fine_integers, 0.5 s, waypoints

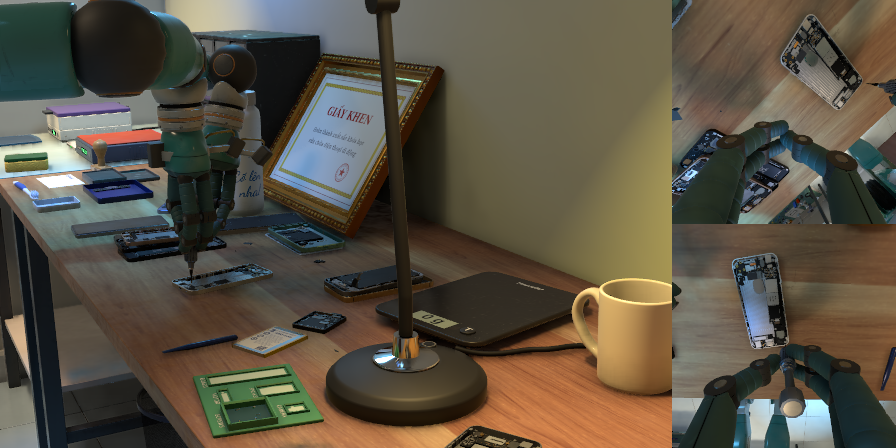R 517 -111 76, 0 0 -100, 7 -100 0, 4, tips 0 -11 144, 12 10 146, -12 11 145. L 581 20 56, -28 -12 -95, -70 -65 29, 0, tips 0 5 144, 12 -3 146, -12 -4 145. Base. Camera 172 -1256 391, 43 87 -25, 90 -45 -2
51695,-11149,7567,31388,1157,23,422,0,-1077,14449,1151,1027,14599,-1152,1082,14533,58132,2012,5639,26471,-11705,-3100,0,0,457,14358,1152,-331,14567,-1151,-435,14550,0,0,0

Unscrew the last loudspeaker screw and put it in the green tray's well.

51744,-11213,6501,31384,1159,16,0,0,886,13393,1152,-773,13699,-1152,-578,13778,58126,2005,5643,26470,-11707,-3100,0,0,334,14390,1151,-349,14531,-1151,-408,14547,22,0,0
